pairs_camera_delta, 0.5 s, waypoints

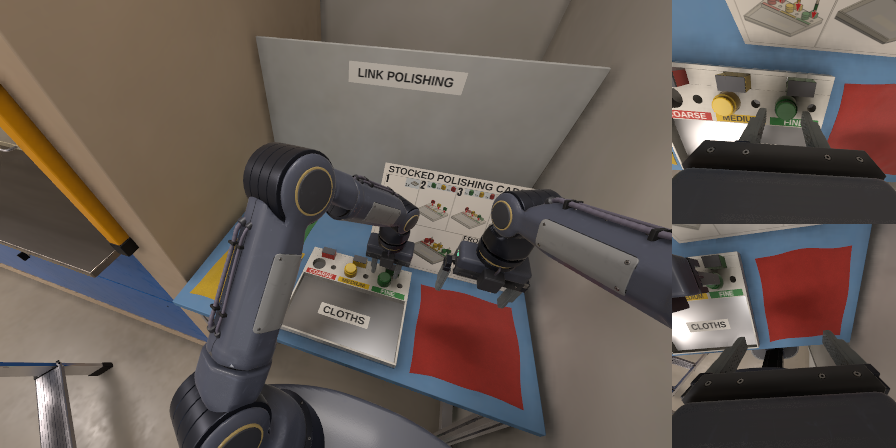R 271 138 551, 0 68 73, 95 24 -22, 110. L 135 130 754, 0 68 73, 95 24 -22, 50. Base. Camera 718, 0 -69 -73

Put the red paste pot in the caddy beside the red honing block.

R: position x=+0 y=-5 z=-4 | L: position x=-79 y=-44 z=+2 rotation rx=-0.7 ry=+0.0 rz=+0.0
